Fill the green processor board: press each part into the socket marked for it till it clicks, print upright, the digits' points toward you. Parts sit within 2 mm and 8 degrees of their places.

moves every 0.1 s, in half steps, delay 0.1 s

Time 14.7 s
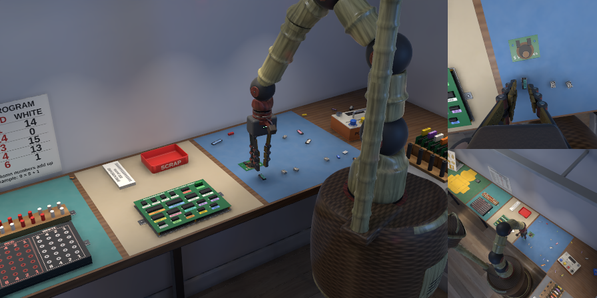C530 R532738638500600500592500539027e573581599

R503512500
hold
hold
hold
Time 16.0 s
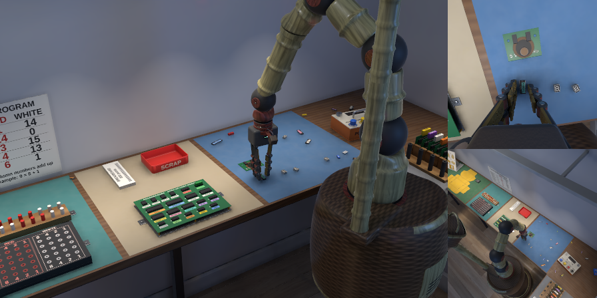C530 R532747637501600500592499540027e569586602

hold
hold
hold
R503496500499500502473
hold
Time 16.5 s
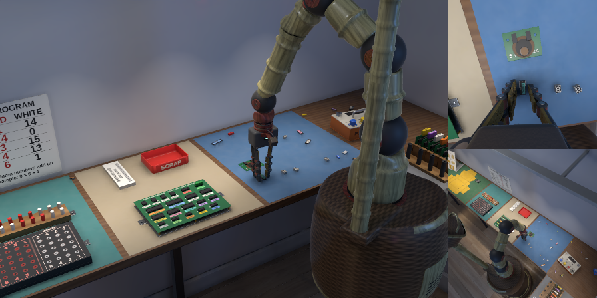C530 R532748637501600500592499540027e569586603

hold
hold
R503498500
hold
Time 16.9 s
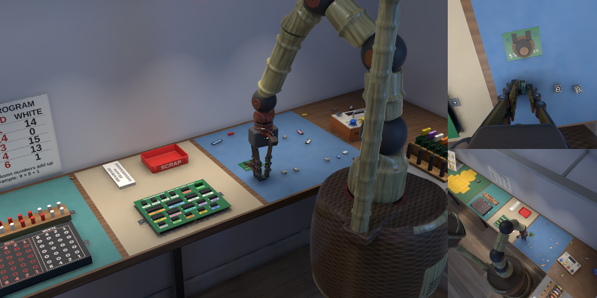C530 R532748637500600499592500540020e569586603

hold
hold
hold
hold
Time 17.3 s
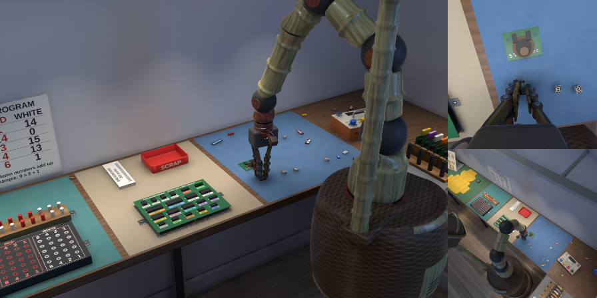C530 R532748637500600499592500540014e569586603

hold
hold
R503498500500500500510
R503498500500500500507
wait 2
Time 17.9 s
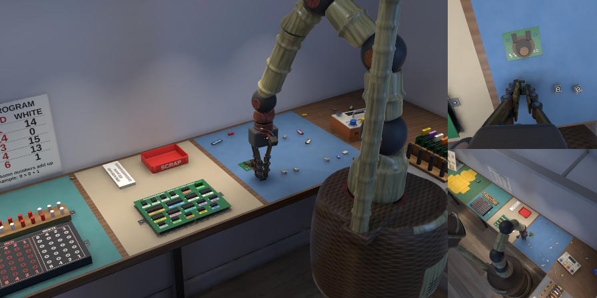C530 R532748637500600500592500540013e569586603

hold
hold
R502496501502500501500
hold
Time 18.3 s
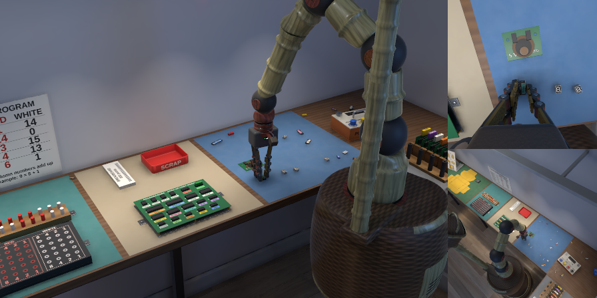C530 R532748637500600499592500540020e569586603

R503498500502500501480
hold
hold
hold
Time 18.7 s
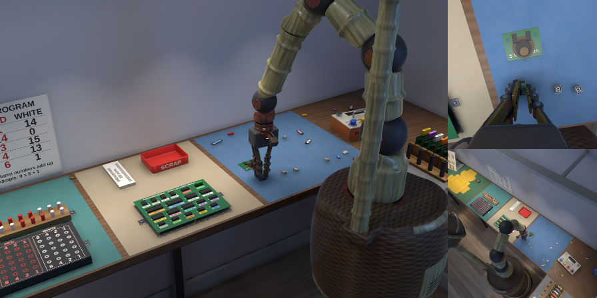C530 R532748637500600500592500540015e569586603

hold
hold
hold
hold
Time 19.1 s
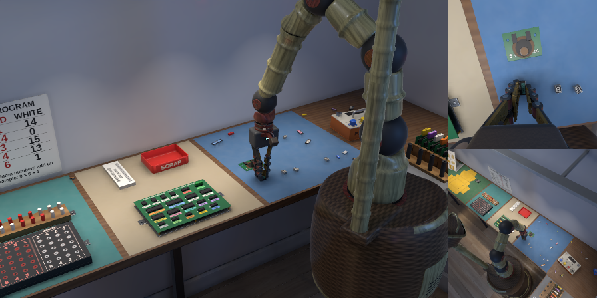C530 R532748637500600500592500540014e569586603

hold
hold
R501470498500498500500
R497444495500492500500
R472426478500472500500
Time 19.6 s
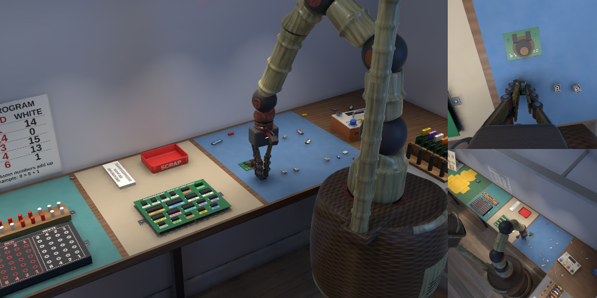C530 R532745637500600501591500541014e570586602

R450432457500454500500
R427450444500440500500
R419470438498434499500
R418486437497428500500
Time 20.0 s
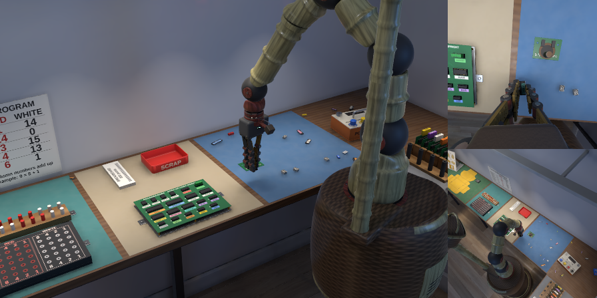C530 R522733628500600501573499568014e572579593

R420492436499426502500
R423496436499424502500
R423496436499424502500
R422498438498424503500
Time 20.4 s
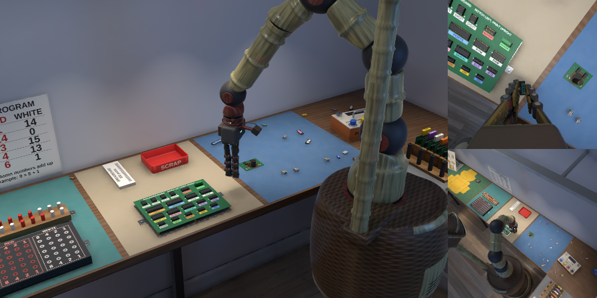C530 R505732616500600501531499595014e565581587

R421498439498426503500
R420498436499428502500
R419498435499430502500
R420500436499438502500
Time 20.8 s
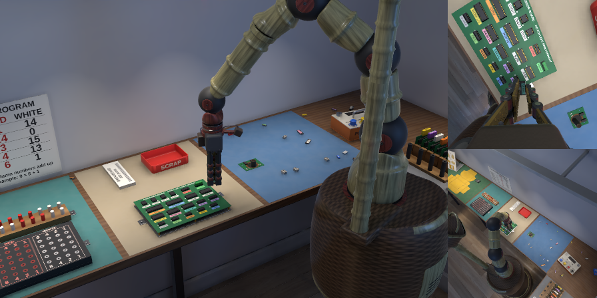C530 R489732604500600501481499598014e556584583

R427502441499448502500
R434508448499462502500
R448516456498476503500
R466524473
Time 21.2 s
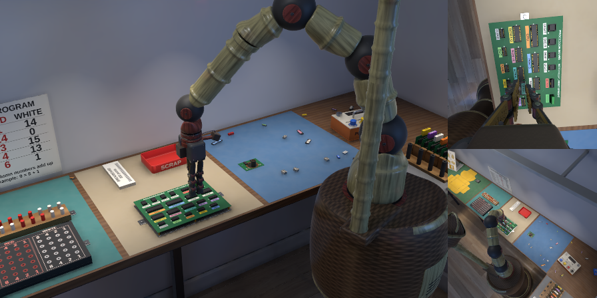C530 R474734592500600500450500586014e547588578

R484526488
R498522496
R503510500502500501500
R503502500
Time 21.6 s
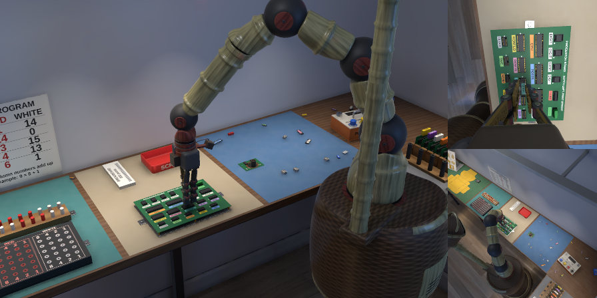C530 R470739589499600499448500585014e542593577

hold
hold
hold
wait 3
R502502501497500500500
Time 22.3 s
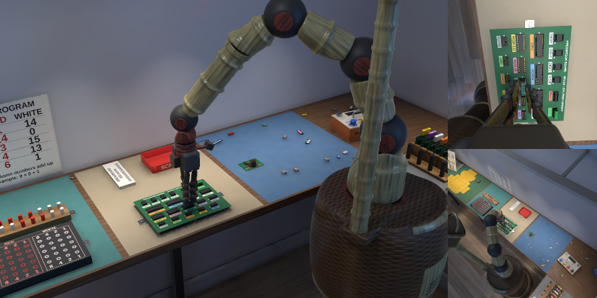C530 R470740589499600500448499585014e541593577

R499508502497502500500
R499512502
R500510500
R503506500
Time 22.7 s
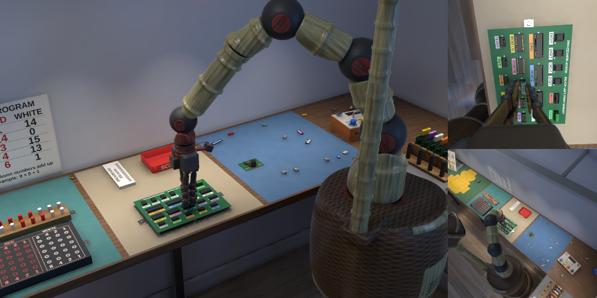C530 R469742590499600499448501586014e540594577

R503504500
R503502500
R503504500
hold
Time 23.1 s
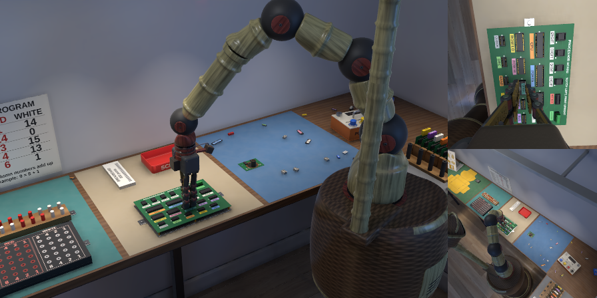C530 R470743590499600499448500586014e539595577

hold
R503500500
R503498500500500500510
R503498500500500500506
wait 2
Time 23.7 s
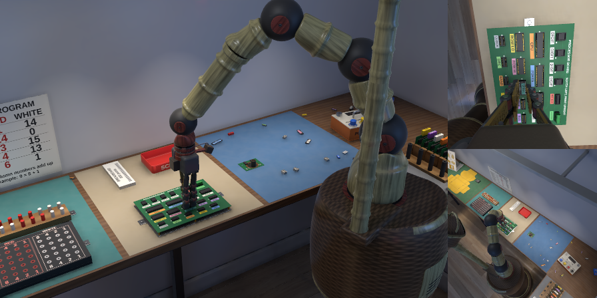C530 R469743590499600499448500586017e539595577

R504496501
R504486501
R504480501
hold
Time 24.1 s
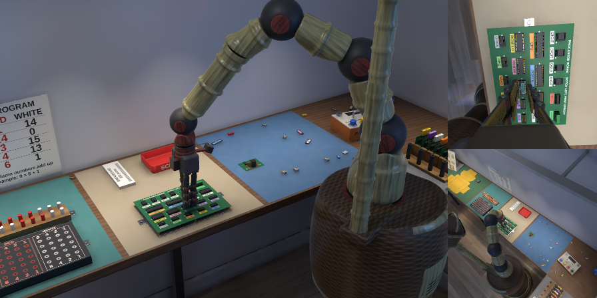C530 R470742590499600499448500586020e539595577

R504496501501498498500
hold
R503500500501498498480
R503496500502500501500
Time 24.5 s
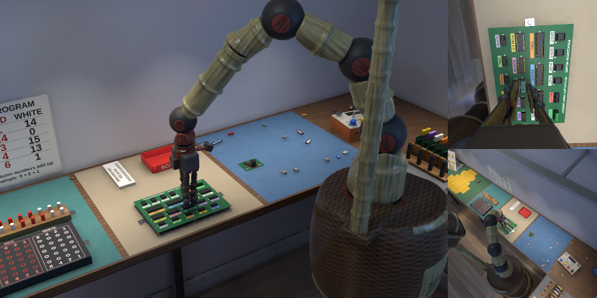C530 R470741590500600500448500585020e540594577

hold
hold
hold
hold
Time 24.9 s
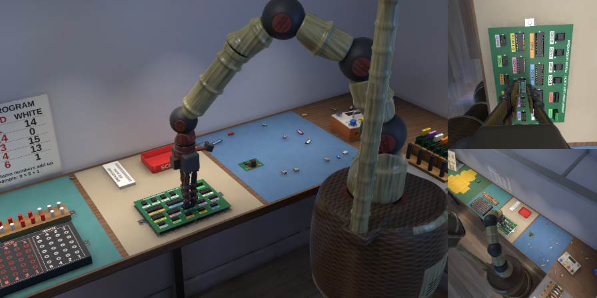C530 R470741590500600500448500585016e540594577

hold
hold
R503498500
R503500500
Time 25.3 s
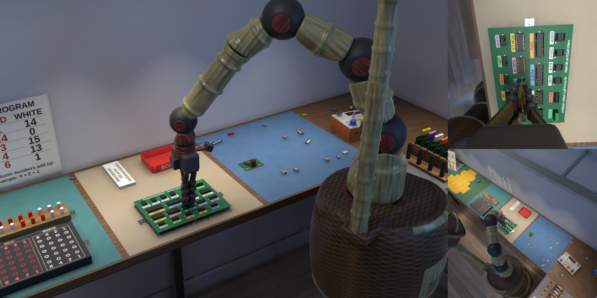C530 R470741590500600500448500585000e540594577

R503502500
R503504500
R503506500
R503510500
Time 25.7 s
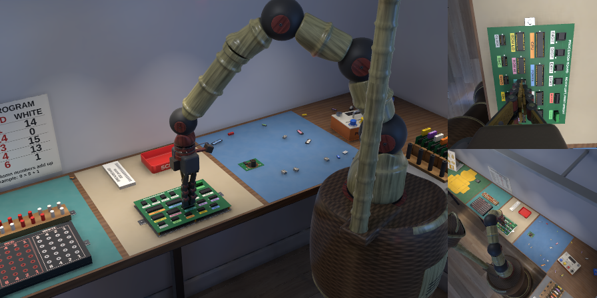C530 R470742590500600500448500585000e540595577

R503516500
R503522500
R503528500
R503534500
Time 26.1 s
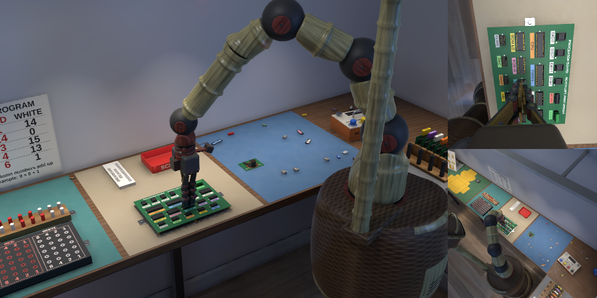C530 R470742590500600500447500585000e539595577

R503530500
R503518500
R503508500
R503500500
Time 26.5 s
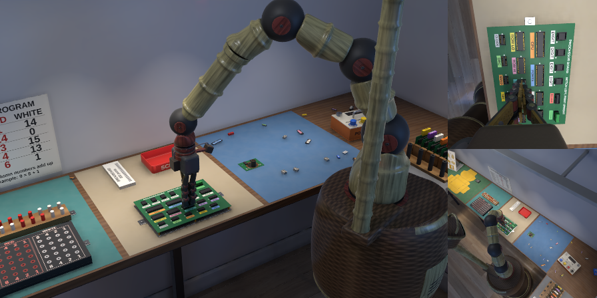C530 R470742590500600500447500585000e538596577

R503496500
R503494500
hold
hold
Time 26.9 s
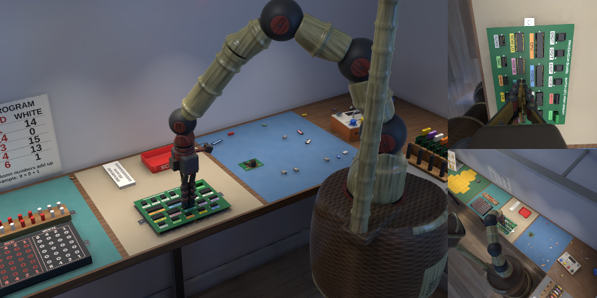C530 R469742590500600500448500585000e539595577

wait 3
R503496500
hold
hold
R509468505500500500531
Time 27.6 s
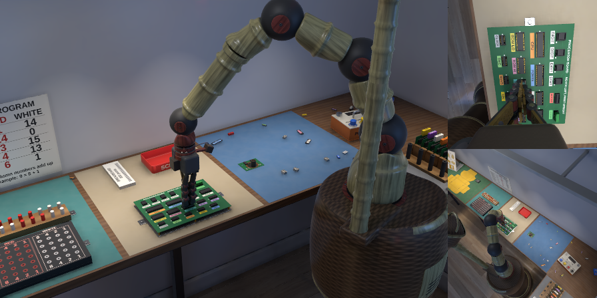C530 R470742590500600500448500585000e540595577

R521444512
R551436536
R587454557
R607472571
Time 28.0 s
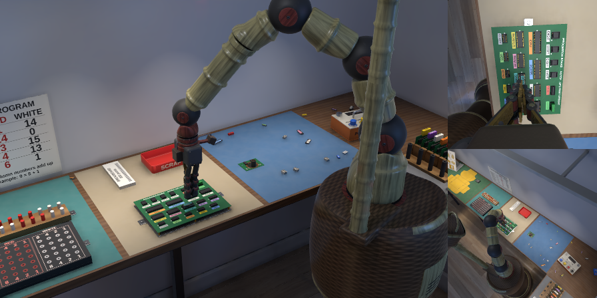C530 R474734592499600500448499585000e546589577

R611486576
R609496575
R609500575
R611498573
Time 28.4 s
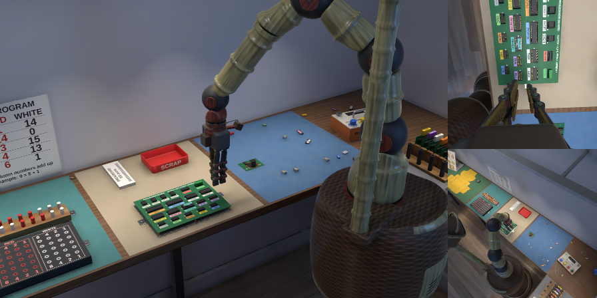C530 R495731607499600500448500585025e560582583

R614498576
R614498576
R614498576
R612498577
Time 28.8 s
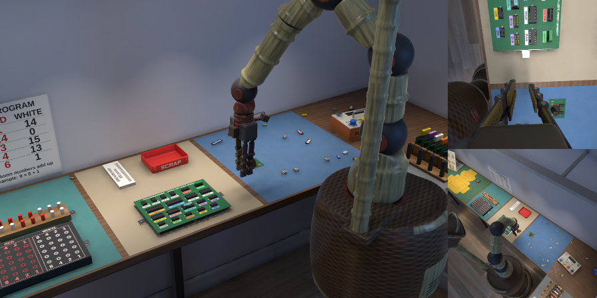C530 R517731621499600499448500585031e572578588

R612500577e541492532
R606504572
R598510566
R580524554
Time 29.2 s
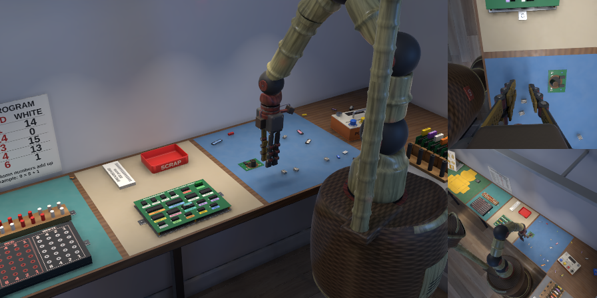C530 R539731636499600499448500585031e582576593

R562532542
R537536524
R517534511
R506524502
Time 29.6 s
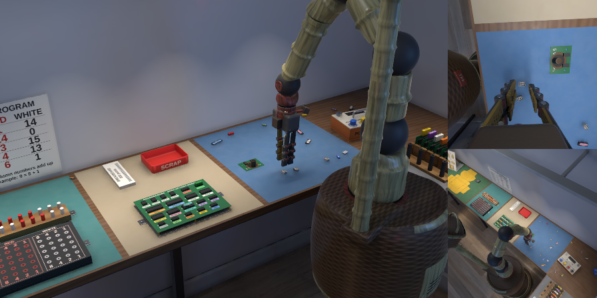C530 R552737645499600499448500585031e584579600

R503514500
R500504500
hold
hold
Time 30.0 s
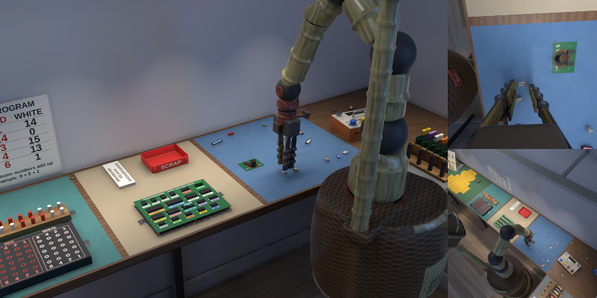C530 R552741645500600500448500585031e582581603

hold
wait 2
R501500498
R500500497
hold
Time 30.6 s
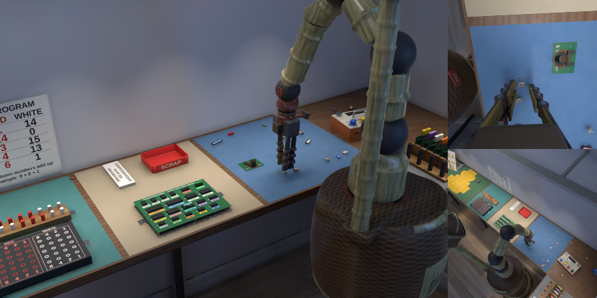C530 R552741645500600500448500585031e582581603

hold
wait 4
R504508498
R507518495
R507524495
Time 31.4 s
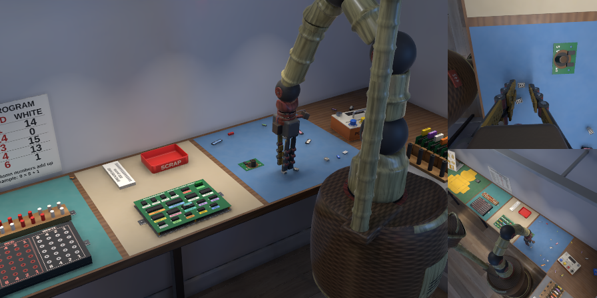C530 R552742645500600500448500585031e582581603

R503520500500498500500
R502512501
R503506500
hold
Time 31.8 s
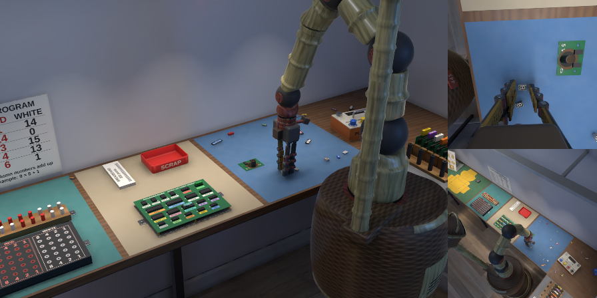C530 R553747644500600500447500585031e580584606

R502500497
hold
R501498498500500500469
hold
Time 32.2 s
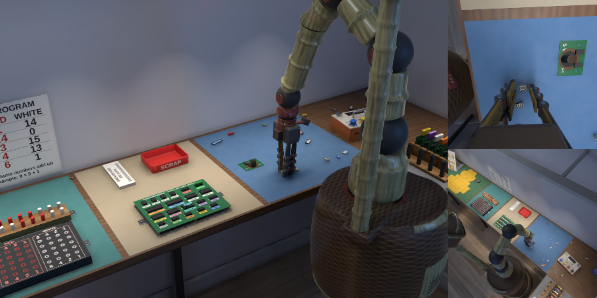C530 R553747644500600500447500585031e580584607

hold
hold
hold
hold
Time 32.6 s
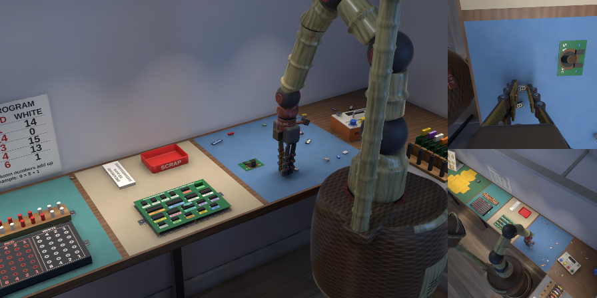C530 R553747644500600500447500585019e580584607

hold
hold
hold
hold
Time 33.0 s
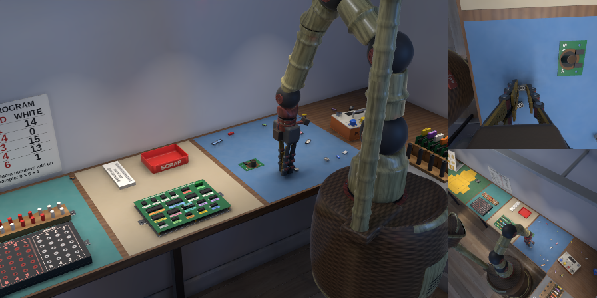C530 R553747644500600500447500585018e580584607

hold
hold
R498468499
R488438496
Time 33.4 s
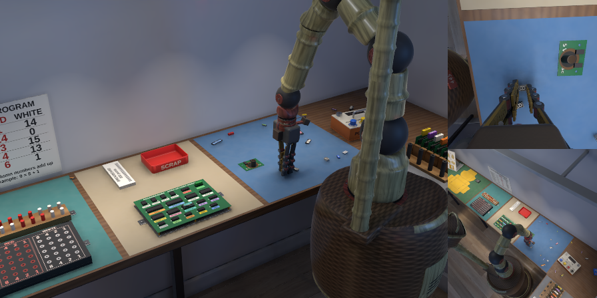C530 R553747644500600500447500585018e580584607

R454418481
R418426465
R385448454
R371474450
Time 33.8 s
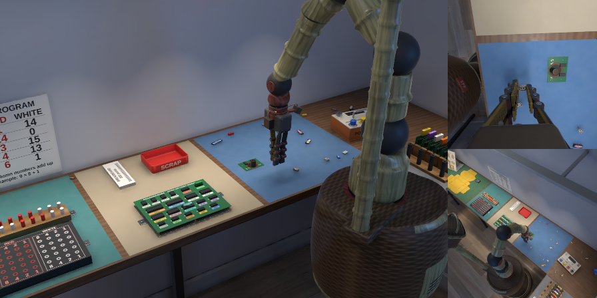C530 R542733640501600501447500585018e582578597

R369490449
R372496449
R372496449
R372498446498502503500
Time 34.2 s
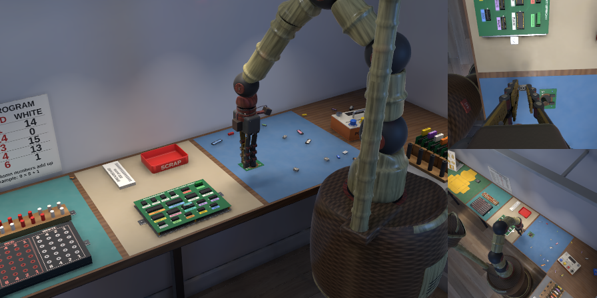C530 R515731630501600501447500585018e570579593

R369498446
R368498448
R369498449
R372500449
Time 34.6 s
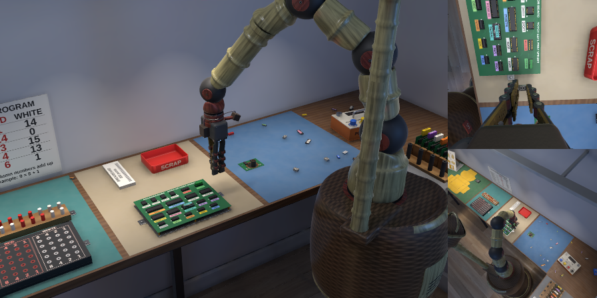C530 R489731620501600500448501585018e556585590

R376500450
R385502454
R405510462
R427520470
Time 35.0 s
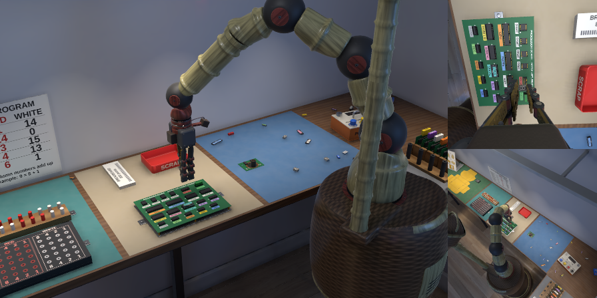C530 R464732611501600500448501585018e542593587

R455526482500500503500
R479528491
R494522498
R503514500
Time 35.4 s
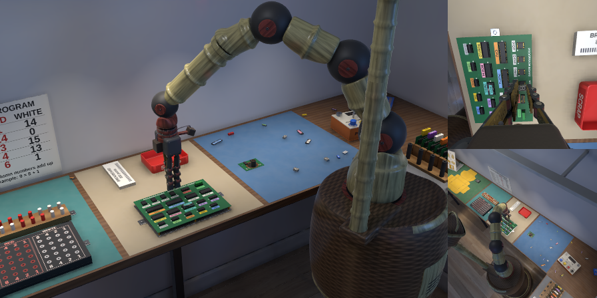C530 R456737607501600500448500585018e534599585

R502504501
hold
R503498500
hold
hold
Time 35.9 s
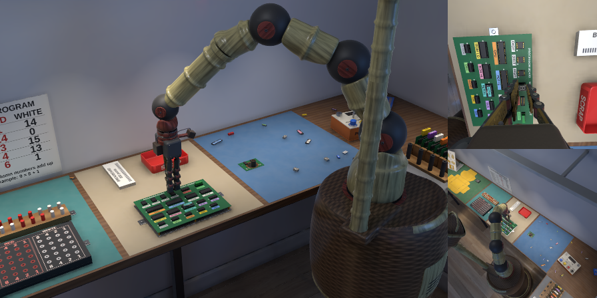C530 R455739607500600500448500585018e533601586

hold
hold
R504496501
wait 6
R503502500
R503508500500502500500
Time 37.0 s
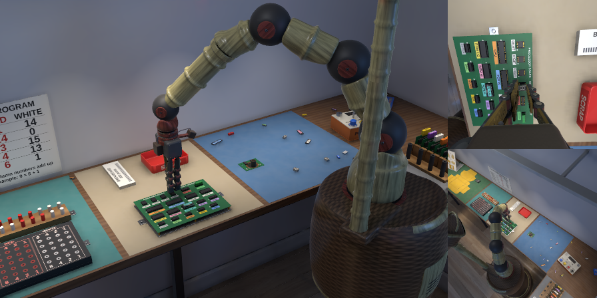C530 R456739608500600500448500585018e533601586

R504510501
R503508500
R503506500
R503506500
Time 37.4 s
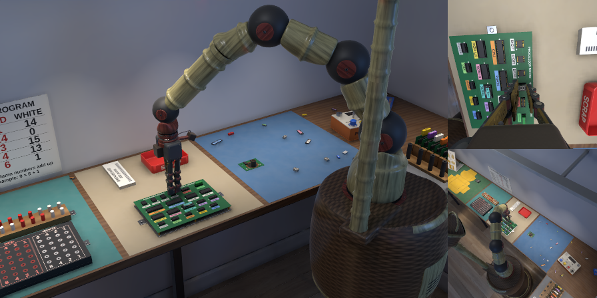C530 R456741608500600500448500586018e532602586

R503508500499500502500
R503512500
R503518500
R503526500
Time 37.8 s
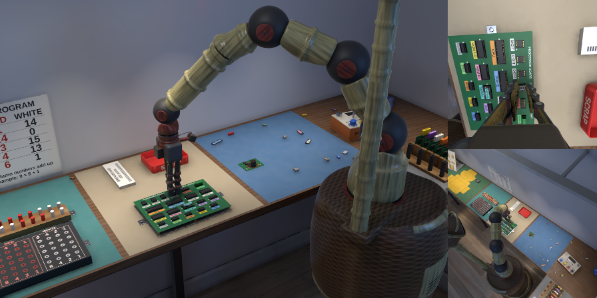C530 R456742608500600500448500586018e531603586

R503532500
R502534501
R503524500
R503512500
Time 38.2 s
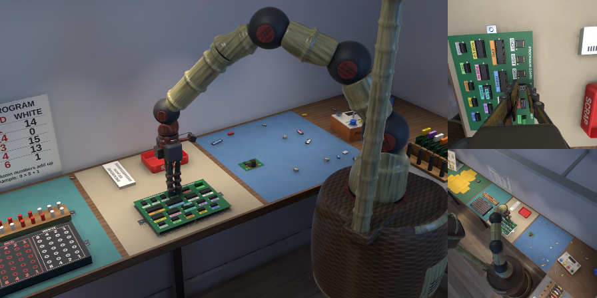C530 R456742607500600500448500586018e530604587

R503504500
R504496501
R504494501
R503492500
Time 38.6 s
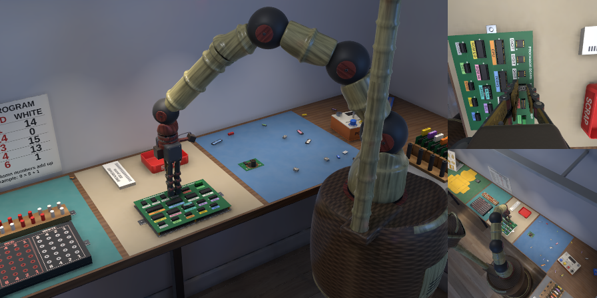C530 R456742607500600499448501586018e531603586

hold
hold
R502490501
hold
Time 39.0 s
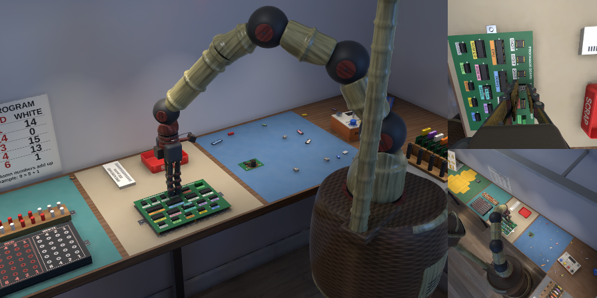C530 R456742607500600499448500586018e532602586

hold
R503494500
R503496500500500500510
R503496500500500500509
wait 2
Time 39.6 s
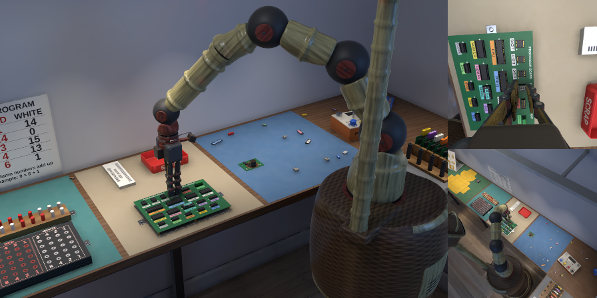C530 R456742608500600499448500586020e532603586

hold
hold
R503492502
R505468507
